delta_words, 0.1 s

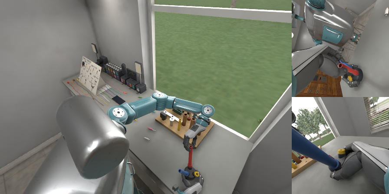R 201 846 306, 5 36 93, 100 0 -6, 61, tips 15 8 124, 23 83 125, 6 84 125. L 204 720 392, -3 88 -47, 85 27 46, 20, tips 17 -29 124, 24 -66 126, 6 -63 125. Base. Camera 863, -4 65 76, 100 6 0

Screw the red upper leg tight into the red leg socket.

R right 0 tipaway 0 close 15t501523498i499490499m500487497 L right 0 tipaway 0 open 9t498505500i500497499m500495501
